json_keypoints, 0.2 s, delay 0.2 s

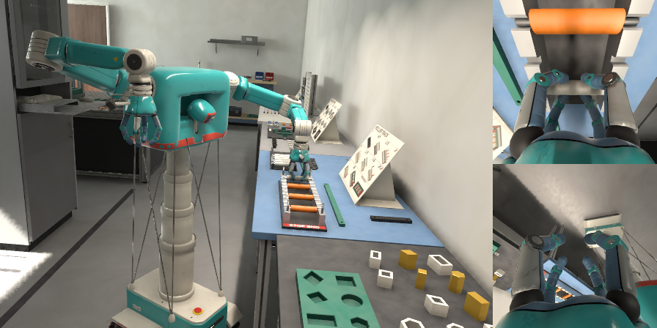R 303 -481 303, 1 -1 -100, -57 82 -1, 42, tips 0 -28 123, 28 0 123, 0 27 123, -28 0 123. L 456 247 58, 1 0 -100, -26 -97 0, 29, tips 0 21 122, 21 0 122, 0 -21 122, -21 0 122. Base. Camera 1125 -1227 559, -51 81 -27, 83 55 6
{"right": {"points": [301.8, -480.5, 423.1, 320.4, -506.6, 303.4, 285.3, -455.8, 302.8], "thumb": [0.0, -27.8, 123.0], "index": [27.6, 0.0, 123.1], "middle": [0.0, 27.4, 123.2], "ring": [-27.5, 0.0, 123.1]}, "left": {"points": [454.7, 246.6, 177.7, 449.3, 223.3, 57.7, 461.8, 270.3, 57.8], "thumb": [0.0, 21.0, 122.2], "index": [21.1, 0.0, 121.9], "middle": [0.0, -21.0, 122.0], "ring": [-21.1, 0.0, 122.0]}, "base": [0.0, 0.0, 0.000]}

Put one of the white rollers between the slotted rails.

{"right": {"points": [302.0, -480.7, 423.1, 320.6, -506.9, 303.4, 285.2, -455.8, 302.8], "thumb": [0.0, -27.4, 123.0], "index": [27.5, 0.0, 123.0], "middle": [0.0, 27.1, 123.3], "ring": [-27.2, 0.0, 123.1]}, "left": {"points": [454.4, 246.9, 168.1, 451.0, 230.7, 48.0, 459.7, 263.3, 48.1], "thumb": [0.0, 11.1, 118.0], "index": [9.0, 1.0, 116.9], "middle": [-1.0, -8.0, 116.0], "ring": [-8.2, 1.0, 116.1]}}
